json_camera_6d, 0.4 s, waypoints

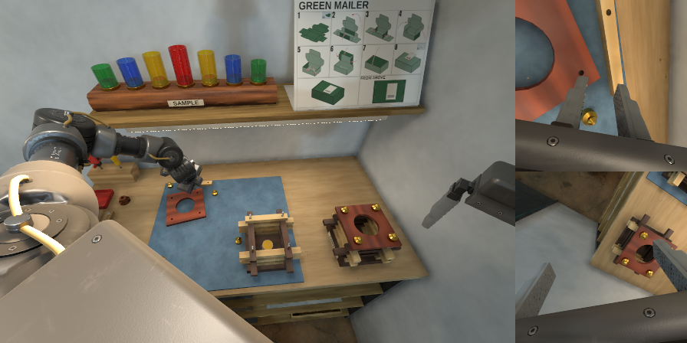R 319 107 307, 0 70 72, -73 -49 47, 110. L -264 51 894, -7 28 96, 34 -89 28, 31. Base. Head 32 46. Camera 763, 0 -70 -72
{"right": {"position": [0.319, 0.107, 0.307], "rotation": [-0.682, 0.525, -0.509, -0.731, -0.491, 0.474], "gripper": 0.110}, "left": {"position": [-0.264, 0.051, 0.894], "rotation": [-0.937, -0.349, 0.036, 0.344, -0.895, 0.285], "gripper": 0.031}, "base": [0.000, 0.000, 0.000], "head": [0.555, 0.800]}

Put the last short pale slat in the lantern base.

{"right": {"position": [0.320, 0.107, 0.307], "rotation": [-0.682, 0.525, -0.509, -0.731, -0.491, 0.474], "gripper": 0.110}, "left": {"position": [-0.305, 0.042, 0.925], "rotation": [-0.997, 0.015, -0.077, -0.033, -0.972, 0.232], "gripper": 0.031}, "base": [0.000, 0.000, 0.000], "head": [0.554, 0.800]}
